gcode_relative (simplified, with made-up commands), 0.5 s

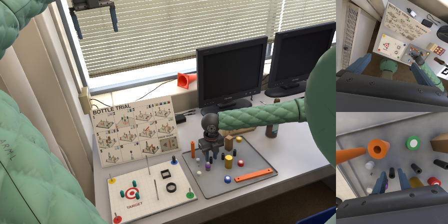R 742 -248 772, 0 0 -100, -14 -99 0, 32. L 898 104 1414, 0 0 -100, 0 -100 0, 110. Base. Camera 67 251 1585, 77 -34 -54, -46 -88 -10

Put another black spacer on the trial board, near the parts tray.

T1 G91 G1 X0.0 Y-0.5 Z-5.2 A0.0 B0.0 C0.0 S6.9
